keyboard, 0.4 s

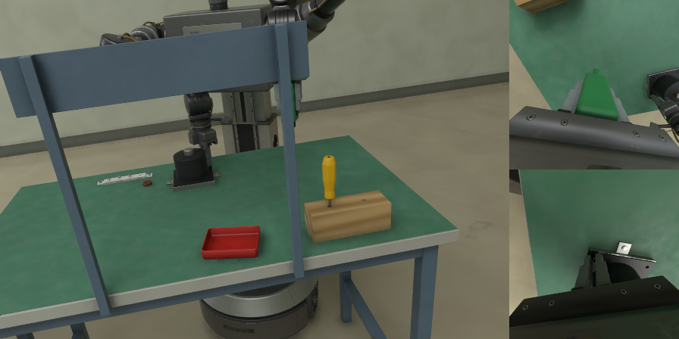R -216 543 1322, 0 100 0, 55 0 -84, 8. L 61 321 1129, 0 100 0, -95 0 32, 42. Base. Camera 575, -4 41 91, 99 10 0

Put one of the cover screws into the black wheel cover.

R> f1 z15 L> x12
